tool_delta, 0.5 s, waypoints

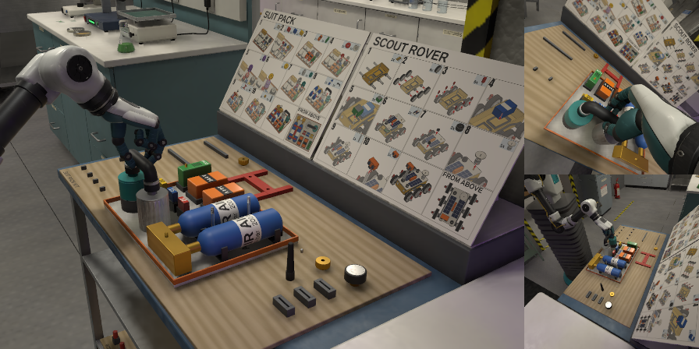R -233 416 978, 3 100 1, 83 -3 56, 18, tips 15 31 124, 24 64 125, 6 64 125, -10 43 56, -22 41 51. Base. Camera 535, 0 42 91, 100 0 0

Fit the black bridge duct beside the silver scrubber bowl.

R500500508499500500485t503527490i498486495m500486494r500500500l501500500 B500500500
